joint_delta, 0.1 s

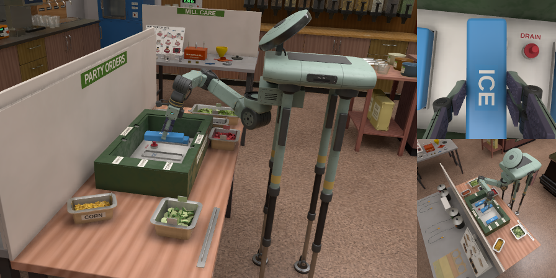R joints 41 105 -70 124 -83 95 80, 629 159 139, 30 3 -95, 9 -100 0, 52. Torso joints 567. Base. Camera 219 1741 829, 12 -91 -40, -99 -15 5

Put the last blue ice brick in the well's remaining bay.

R507485452512457479543490 B500500500
